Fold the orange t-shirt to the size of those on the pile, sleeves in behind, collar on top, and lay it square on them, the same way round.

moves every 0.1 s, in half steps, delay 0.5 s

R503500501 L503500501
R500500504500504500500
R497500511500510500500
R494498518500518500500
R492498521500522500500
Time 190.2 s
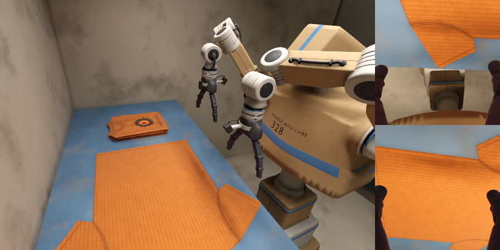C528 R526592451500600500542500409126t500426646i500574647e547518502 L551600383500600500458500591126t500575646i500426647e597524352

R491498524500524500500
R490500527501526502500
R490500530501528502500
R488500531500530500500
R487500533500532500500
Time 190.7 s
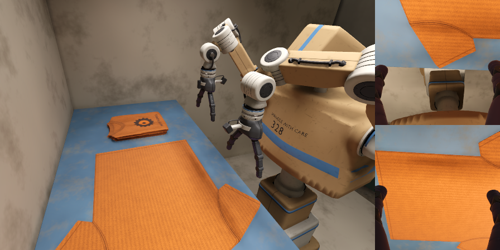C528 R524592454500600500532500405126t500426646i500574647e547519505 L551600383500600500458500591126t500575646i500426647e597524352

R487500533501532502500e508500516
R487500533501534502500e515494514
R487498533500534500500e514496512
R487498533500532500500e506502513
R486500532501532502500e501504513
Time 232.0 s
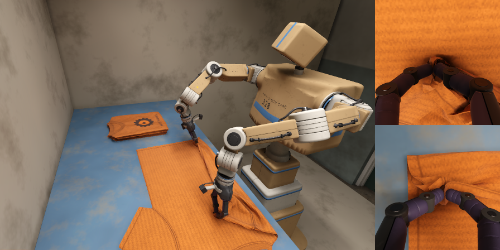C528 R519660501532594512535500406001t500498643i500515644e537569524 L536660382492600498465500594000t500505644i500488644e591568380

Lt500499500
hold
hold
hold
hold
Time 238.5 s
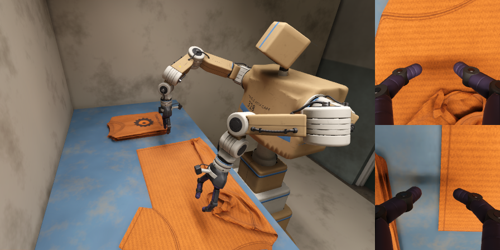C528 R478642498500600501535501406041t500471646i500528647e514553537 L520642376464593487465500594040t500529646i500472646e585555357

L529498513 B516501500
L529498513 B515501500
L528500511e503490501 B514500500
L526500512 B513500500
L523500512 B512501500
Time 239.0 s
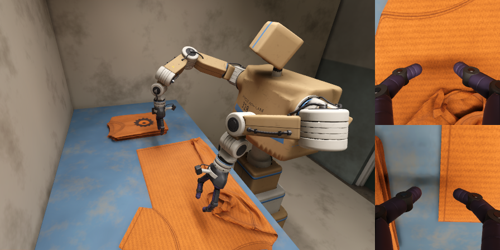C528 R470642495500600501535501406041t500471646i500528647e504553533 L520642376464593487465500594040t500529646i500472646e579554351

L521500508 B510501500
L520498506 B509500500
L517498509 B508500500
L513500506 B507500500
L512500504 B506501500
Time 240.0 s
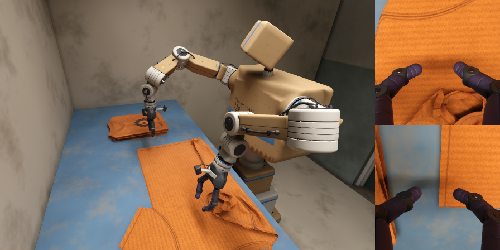C528 R459642491500600501535501406041t500471646i500528647e495553529 L520642376465593487466500594040t500529646i500472646e571552346

hold
hold
L513498506502500492500t500497500i500502500
L524498513507500484500t500495499i500507498
L532496518508500479500t500498500i500502500
L537498519509500476500t500493499i500511498
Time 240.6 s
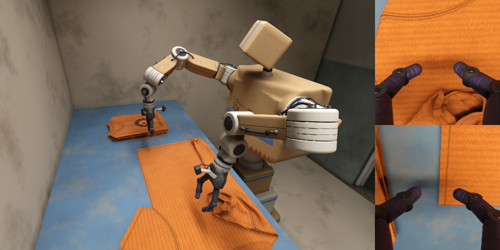C528 R459642490500600501535501406041t500471646i500528647e493553528 L520642376465593487465500594040t500529646i500472646e569552346

L541498522510500473500t500500501i500499501
L545500524511500472500t500502501i500497501
L550502526510500470500
L553506526510500470500i500497501
L556508527511500472500
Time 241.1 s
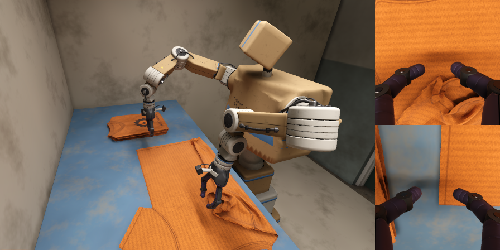C528 R459642490500600501535501406041t500471646i500528647e493553528 L527642379478597492465500594031t500524645i500477646e569551346

L556510527510500473500
L555512525509500476500
L553514526509500476500e490510503
L550516526510500478500e490512503
L547518523508500479500
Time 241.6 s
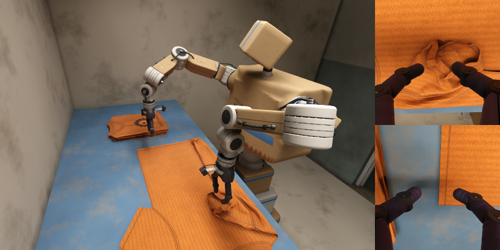C528 R459642490500600501535501406041t500471646i500528647e493553528 L538643385500600500465500594035t500526646i500475647e568551347

L542522519506500482500
L538526517505500485500
L529526513504500488500
L522526510504500491500
L514526508502500492500
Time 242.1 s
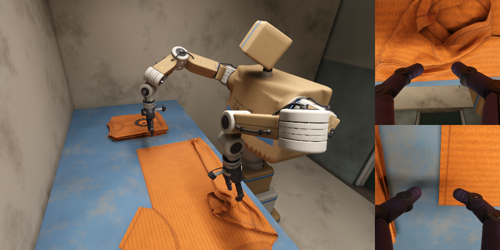C528 R459642490500600501535501406041t500471646i500528647e493553528 L552646392521598508466500594035t500526646i500474647e566553348

L509528506503498493500
L504528502
L500526500502500499500
L496524498
L492520498500500500500
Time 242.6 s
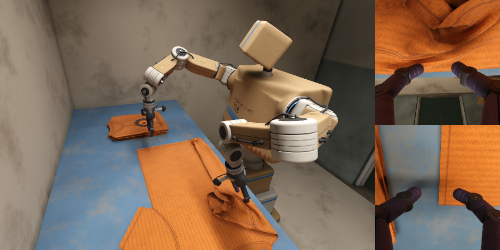C528 R459642490500600501535501406041t500471646i500528647e493553528 L560653395532594511466500594035t500526646i500474647e563560348

L488512496
L482504494500500500500
L479502492
L473500490
L469502488
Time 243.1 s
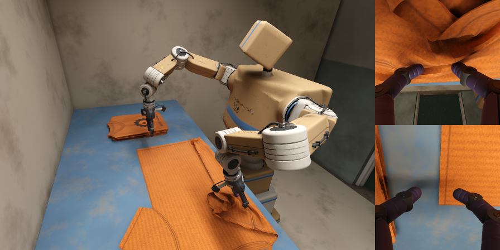C528 R459642490500600501535501406041t500471646i500528647e493553528 L560660395535593513465500594035t500526646i500474647e561566349

L467500487
L467502487
L467500487
L469502488
L470500490
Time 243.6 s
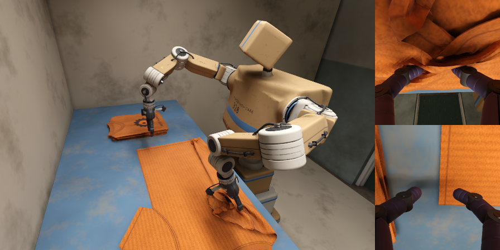C528 R459642490500600501535501406041t500471646i500528647e493553528 L553661393535593513465500594035t500526646i500474647e559566351

L476502491
L480500494
L490500495
L496500498
hold
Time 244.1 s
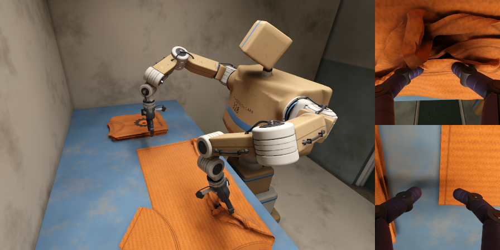C528 R459642490500600501535501406041t500471646i500528647e493553528 L545661390535593513465500594035t500526646i500474647e556566354

hold
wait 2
L500494500
L496488498498500501500
L491484496499500503500i500501499
L488482496499500503500
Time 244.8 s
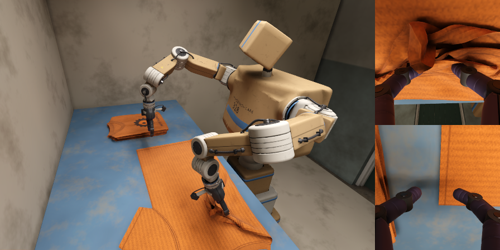C528 R459642490500600501535501406041t500471646i500528647e493553528 L542661389535593513465500594035t500526646i500474647e555566355

L484482496498500504500
L481482495498500504500i500499501
L479484492499500505500i500499501
L475486489499500505500
L470488490498500504500
L468492489498500504500
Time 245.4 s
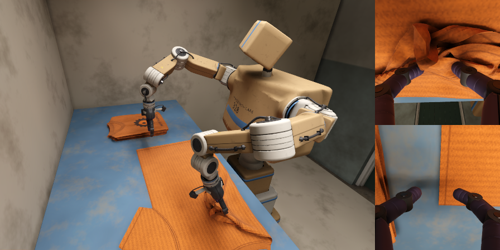C528 R459642490500600501535501406041t500471646i500528647e493553528 L539658388534593512465500594034t500526646i500475646e555563355

L467496487499500505500
L467498487499500505500
L465502488498500504500
L465506488498500504500
L464508487499500505500
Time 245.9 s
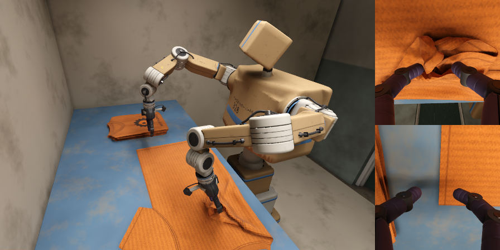C528 R459642490500600501535501406041t500471646i500528647e493553528 L532655386530595511465500594035t500526646i500474647e554561358

L468510489
L472510489498500504500
L478510490
L487506494
L496502498499500503500
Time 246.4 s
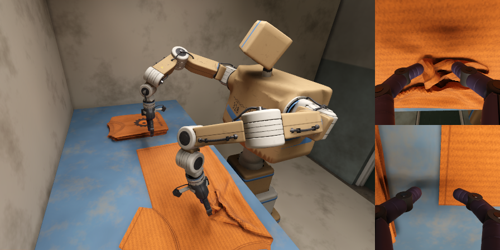C528 R458642490500600501535501406041t500471646i500528647e493553528 L523655382527596510465500594035t500526646i500474647e550562363

hold
hold
L507494500t500505500i500495500
L512488500501500497500t500517500i500483500
L518484499502500496500t500528500i500472500
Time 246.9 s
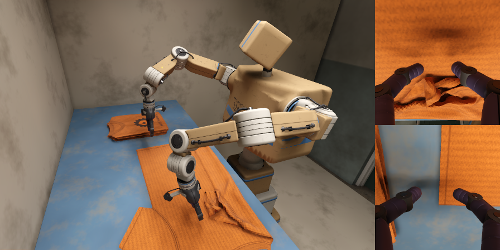C528 R458642490500600501535501406041t500471646i500528647e493553528 L516658380525596509465500594035t500526646i500474647e548564366

L522484501501500495500t500532500i500465500
L526484501
L529484501502500496500t500514499
L533484501502500496500e513482487
L538484501501500495500i500499499
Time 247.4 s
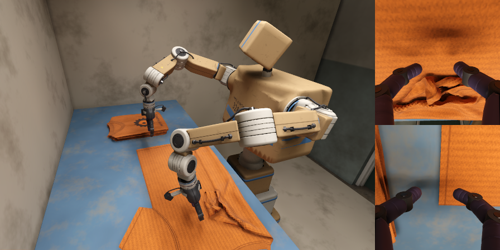C528 R459642490500600501535501406041t500471646i500528647e493553528 L518656380525596509465500594055t500537647i500465647e549562365

L542486503501500495500t500501500
L543488502501500495500t500499500
L547490504503500493500
L550492505
L551494504502500496500
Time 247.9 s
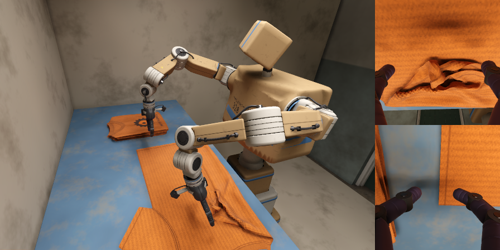C528 R459642490500600501535501406041t500471646i500528647e493553528 L524652380528595510465500594115t500566646i500435647e552559361

L553498503501500495500
L551502504503500493500
L551504507
L548508506502500496500
L545510505501500495500
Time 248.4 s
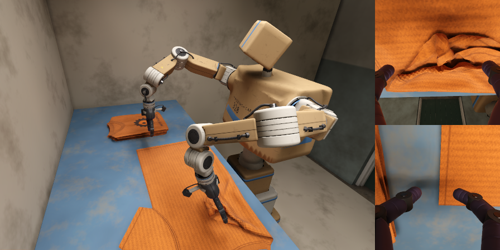C528 R458642490500600501535501406041t500471646i500528647e493553528 L535650380532594512465500594115t500566646i500435647e557557355

L543514505
L538516505501500497500
L534518505502500496500
L528520504
L523520503501500497500
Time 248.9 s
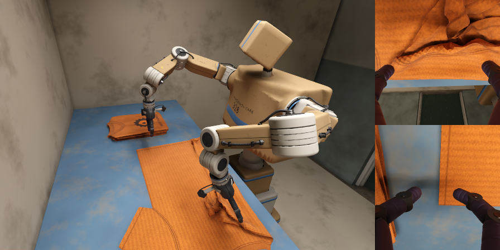C528 R459642490500600501535501406041t500471646i500528647e493553528 L549651381536592513465500594114t500566646i500435647e564558348

L520522502
L514522503
L510522501
L505520501
L504518502502500499500
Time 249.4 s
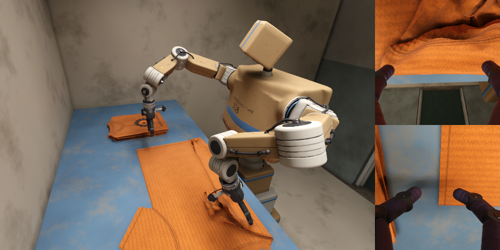C528 R459642490500600501535501406041t500471646i500528647e493553528 L557655382539591514465500594114t500566646i500435647e566562345

L507512503
L512504504501500497500
L515500505
L518500506501500497500
L519500508501500497500
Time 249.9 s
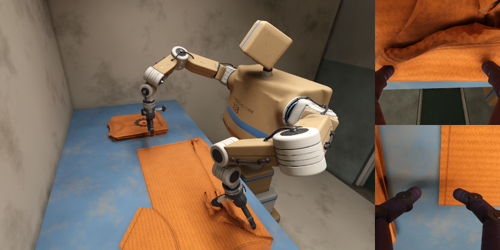C528 R459642490500600501535501406041t500471646i500528647e493553528 L560660383539591514465500594114t500566646i500435647e566565344

L521500508501500497500
L520500509501500497500
L519500508502500496500
L518500506
L515500505501500497500
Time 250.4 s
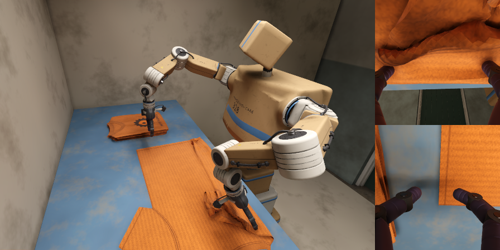C528 R459642490500600501535501406041t500471646i500528647e493553528 L563662384542590515465500594115t500566646i500435647e566567344

hold
hold
hold
hold
L508498502
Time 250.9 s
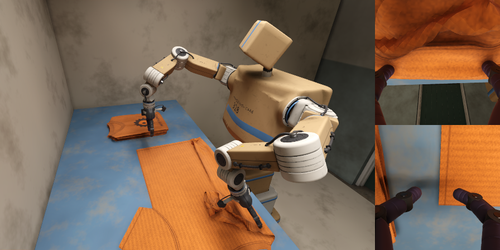C528 R459642490500600501535501406041t500471646i500528647e493553528 L567662385544589516466500594115t500566646i500435647e567568343

L512498504
L518500506
L519500508
L518500506
L513498506
L509488504501500502500
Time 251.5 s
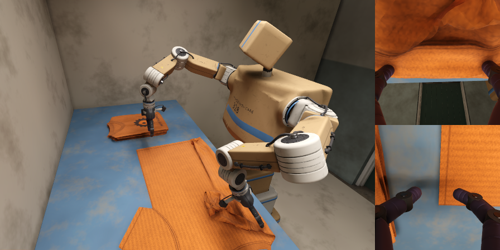C528 R459642490500600501535501406041t500471646i500528647e493553528 L569662386544588516466500594115t500566646i500435646e567568343

L504478502500500504500e510476497
L497472499497500507500e510474497
L493468500496500509500e510472501
L488466500496500512500
L483464499493500516500
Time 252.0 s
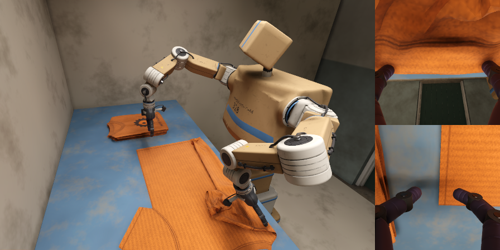C528 R459642490500600501535501406041t500471646i500528647e493553528 L572661387544588516465500594115t500566646i500435647e569568342

L475464497492500519500
L469466495493500523500
L464470494490500527500
L459472494489500528500
L454476493489500528500
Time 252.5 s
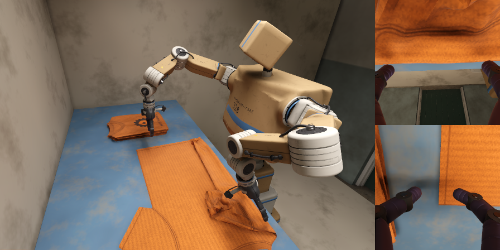C528 R459642490500600501535501406041t500471646i500528647e493553528 L570654387537592514465500594115t500566646i500435647e572562341

L448480492488500531500
L447484490489500532500
L447488490489500532500
L450494491488500531500
L450496491488500531500e487492513
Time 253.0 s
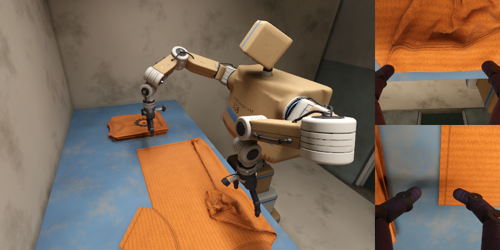C528 R459642490500600501535501406041t500471646i500528647e493553528 L558646385513599505465500594115t500566646i500435647e576553341

L455498492489500525500
L463500492492500521500
L478500495495500515500
hold
hold
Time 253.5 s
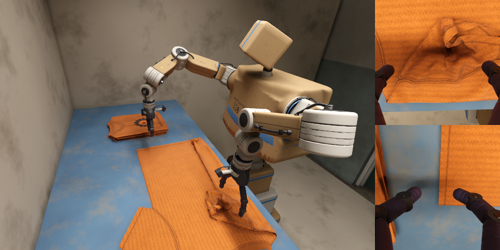C528 R459642490500600501535501406041t500471646i500528647e493553528 L544643382486599495465500594115t500566646i500435647e574551343

hold
L502502503t500495500i500505500
L500504504
L500504504i500505500
L500504504501500497500t500498500i500505500
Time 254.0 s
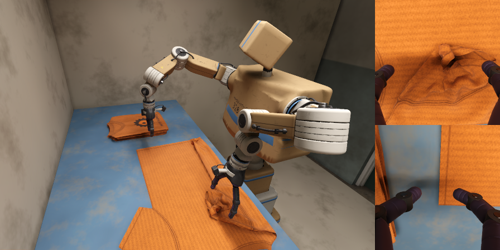C528 R459642490500600501535501406041t500471646i500528647e493553528 L538643380476597491465500594115t500566646i500435647e573551344

L500506504t500498500i500505500
L500508504t500498500i500505500
L500508504t500497500i500505500
L499508505t500497500i500506500
L499510505t500497500i500506500
L501510506501500497500t500497500i500506500
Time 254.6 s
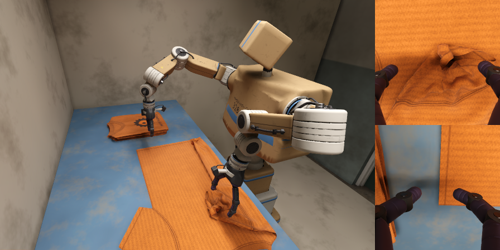C528 R459642490500600501535501406041t500471646i500528647e493553528 L538644381477597492465500594102t500560646i500442646e571552344

L501512506t500496500i500506500
L500512504t500496500i500506500
L500514504t500496500i500505500
L500514504500500500500t500496500i500505500
L500514504t500496500i500505500
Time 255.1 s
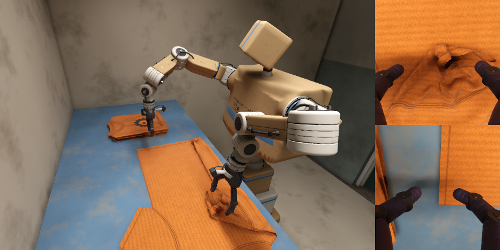C528 R459642490500600501535501406041t500471646i500528647e493553528 L538647382477597492465500594090t500556646i500450646e569553345

L502514503501500497500t500496500i500505500
L502514503t500496500i500505500
L502514503t500496500i500505500
L499514503t500496500i500505500
L499514503t500496500i500505500
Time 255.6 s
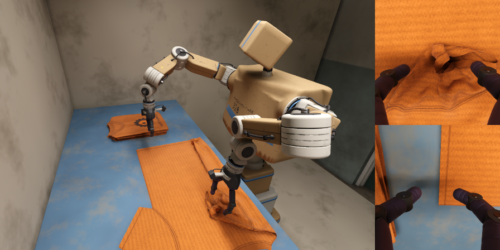C528 R459642490500600501535501406041t500471646i500528647e493553528 L537650383478597492465500594076t500550646i500457646e567556346

L502514503t500495500i500505500
L502512503502500499500t500495500i500505500
L501512502t500495500i500505500
L503510501t500495500i500505500
L503506501t500495500i500505500
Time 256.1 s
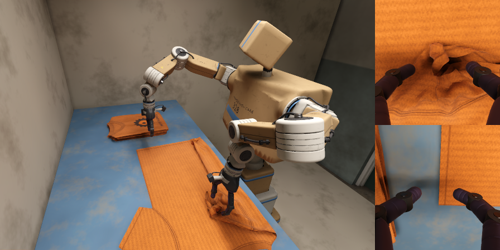C528 R459642490500600501535501406041t500471646i500528647e493553528 L537654384480598492465500594063t500544646i500464646e565559347

Lt500495500i500505500
Lt500495500i500505500
Lt500495500i500505500
Lt500495500i500505500
Lt500495500i500505500
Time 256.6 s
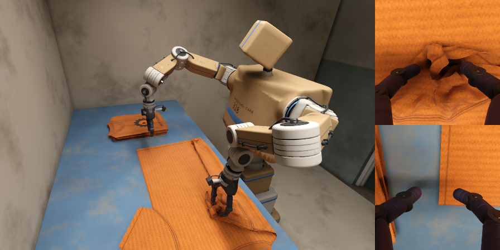C528 R459642490500600501535501406041t500471646i500528647e493553528 L537657384480598493465500594048t500536646i500471646e565562346

Lt500495500i500505500
Lt500495500i500505500
Lt500495500i500505500
Lt500495500i500505500
Lt500495500i500505500
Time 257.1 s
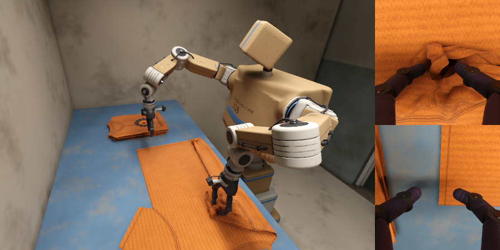C528 R459642490500600501535501406041t500471646i500528647e493553528 L537658384480598493465500594034t500529646i500479646e565562346

Lt500495500i500505500
Lt500495500i500505500
Lt500495500i500505500
Lt500495500i500505500
Lt500495500i500505500
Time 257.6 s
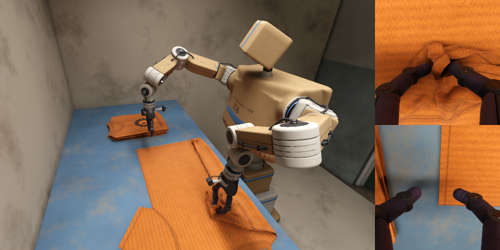C528 R459642490500600501535501406041t500471646i500528647e493553528 L537657384480598493465500594019t500521646i500486646e565562346

Lt500495500i500505500
Lt500495500i500505500
Lt500494500i500506500
Lt500493499
Lt500496498i500505498
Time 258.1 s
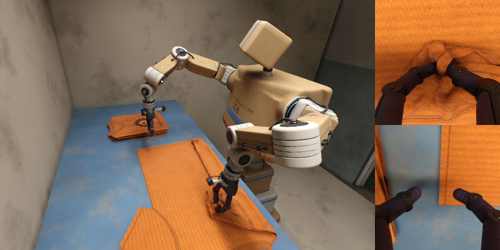C528 R459642490500600501535501406041t500471646i500528647e493553528 L537657384480598493465500594005t500514646i500492647e565562346

Lt500484493i500521489
Lt500474486i500535477
Lt500468480i500543467
hold
hold
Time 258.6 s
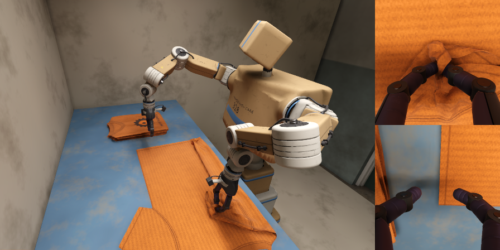C528 R459642490500600501535501406041t500471646i500528647e493553528 L537657384480598493465500594000t500509647i500495648e565562346

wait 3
L495498499500500496500
L488498496502500492500
L484500493504500491500
L483500491504500491500
L480500491504500488500
L478500490504500488500
